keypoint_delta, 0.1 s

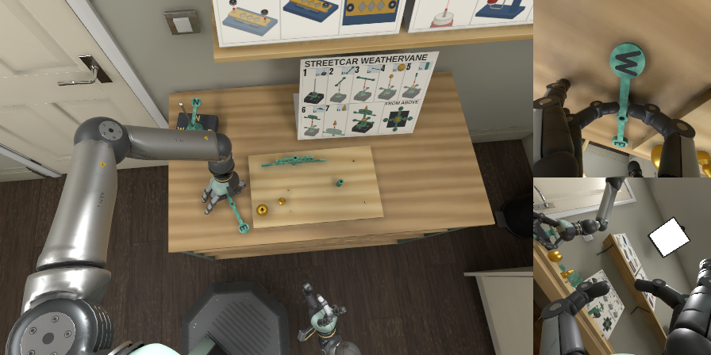R 132 1011 -44, -29 -62 73, 44 -76 -48, 32, tips 0 -26 129, 23 102 129, 0 24 131, -23 103 129. L -139 1091 261, -1 97 -22, 90 11 42, 9, tips 0 16 129, 23 -79 144, 0 -11 132, -23 -86 142. Base. Camera 1960, -1 96 29, 100 1 0

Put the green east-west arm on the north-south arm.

R500500500497503502501496498t500500500i500500500m500500500r500500500 L494502504526499499497497485t500508500i500482489m500490499r500491494 B500500500
